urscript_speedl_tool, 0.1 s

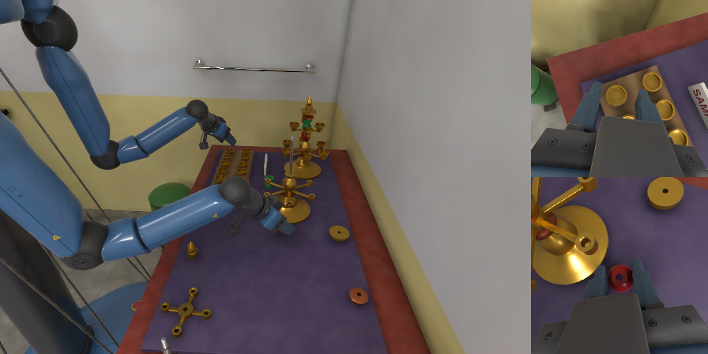R 65 548 615, 56 74 37, 55 0 -84, 36. L -144 508 1072, 36 75 56, 84 0 -54, 48. Base. Camera 596, 1 54 84, 100 -2 0

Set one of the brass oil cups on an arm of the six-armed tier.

speedl(in_tool([0.060, -0.012, -0.169, -0.14, -0.01, 0.15]), a=5) # right
rq_move(252) # right
speedl(in_tool([0.000, 0.000, 0.000, 0.00, 0.00, 0.00]), a=5) # left
rq_move(123) # left
set_base([0.000, 0.000, 0.00])
